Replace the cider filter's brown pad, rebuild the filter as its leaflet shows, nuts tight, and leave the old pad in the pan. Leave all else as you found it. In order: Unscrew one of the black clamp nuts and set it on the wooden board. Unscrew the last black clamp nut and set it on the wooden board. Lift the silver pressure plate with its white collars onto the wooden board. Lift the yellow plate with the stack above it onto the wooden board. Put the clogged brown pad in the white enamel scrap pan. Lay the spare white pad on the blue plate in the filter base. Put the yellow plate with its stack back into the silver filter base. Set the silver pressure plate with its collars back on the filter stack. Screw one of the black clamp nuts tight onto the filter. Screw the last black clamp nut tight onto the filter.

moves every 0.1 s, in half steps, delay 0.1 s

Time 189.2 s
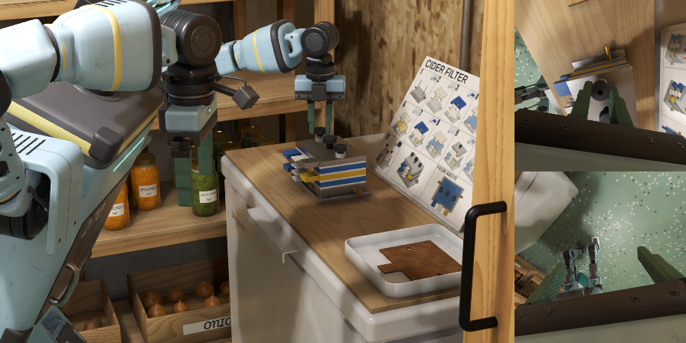C520 R474610538501600500483500402110e411557493 L532652723500600500597500474026e461617749

L500504502498618500500
L500504502500618502500
L500504502500618502500
L500504502498618500500
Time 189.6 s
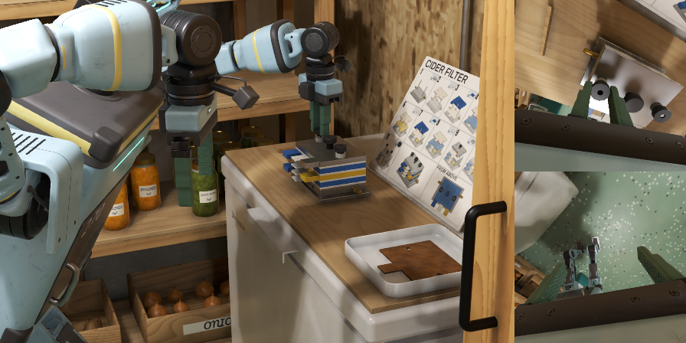C520 R474610538501600500483500402110e411557493 L532652723500600500541500409026e461616749

L500504502498620502500e500496502
L500504500500620502500
L500504500500618500500
L500504500498618500500
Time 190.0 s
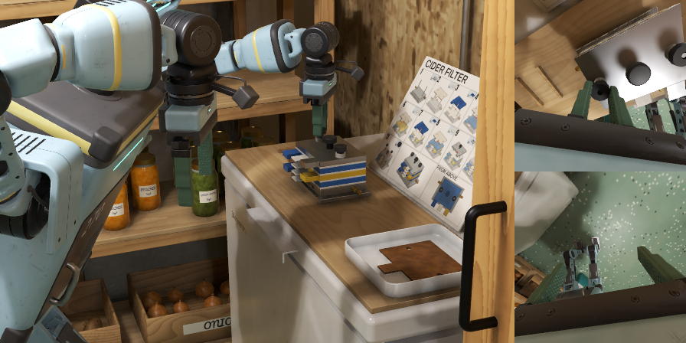C520 R474610538501600500483500402110e411557493 L532652723500600500455500411026e461616749

L500504500498618502500
L500504500500620502500
L500504500498620500500e500496502
L500504500498618502500
